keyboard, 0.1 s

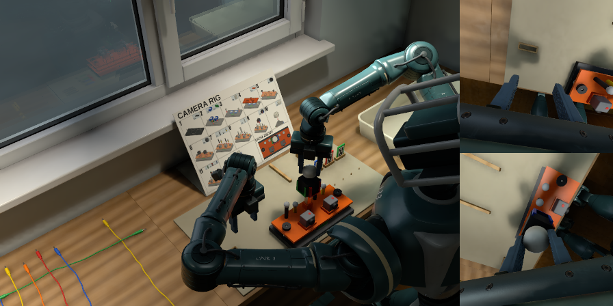R 179 974 1035, 0 100 0, 96 0 -27, 38. L -14 1028 894, 0 100 0, 79 0 61, 58. Base. Camera 1188, -3 65 76, 100 5 0

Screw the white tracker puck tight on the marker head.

R> x10
